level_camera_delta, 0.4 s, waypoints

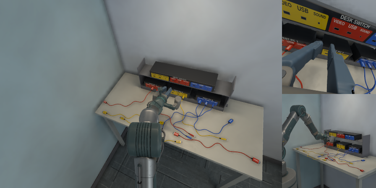R 89 801 675, 45 34 83, 88 -1 -47, 20. Base. Camera 945, -10 77 63, 99 13 0

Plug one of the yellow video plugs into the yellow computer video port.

R500500500500500500500 B497438500
